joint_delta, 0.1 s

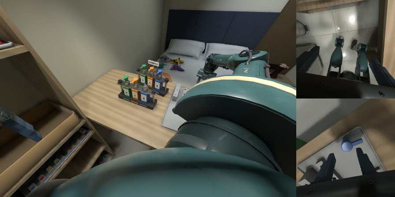R joints 55 90 -86 42 -65 70 35, 228 -773 78, 2 2 -100, -100 -3 -2, 46. L joints 155 26 -132 120 -39 67 -119, 334 112 331, 0 0 -100, 0 -100 0, 110. Torso joints 415. Base. Head -45 45. Camera 87 -58 545, 50 -50 -71, -71 -71 0

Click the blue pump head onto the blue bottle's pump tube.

R494495495493508493494500 B500500500 E501500
